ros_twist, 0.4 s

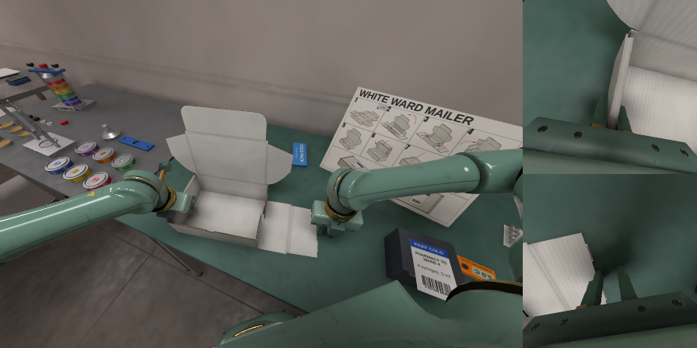R 297 -259 13, -2 -1 -100, -47 -88 2, 26. L 493 120 28, 38 -20 -90, -45 -89 0, 9. Base. Head -16 48. Camera 144 -22 503, 64 -18 -74, -27 -96 0

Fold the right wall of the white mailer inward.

right_twist: {linear: {x: 0.001, y: 0.006, z: 0.036}, angular: {x: 0.01, y: 0.00, z: 0.00}}
right_gripper: {position: 0.026}
left_twist: {linear: {x: 0.000, y: 0.000, z: 0.000}, angular: {x: 0.00, y: 0.00, z: 0.00}}
left_gripper: {position: 0.006}
cmd_vel: {linear: {x: 0.000, y: 0.000}, angular: {z: 0.000}}
head: {pan: 0.00, tilt: 0.00}
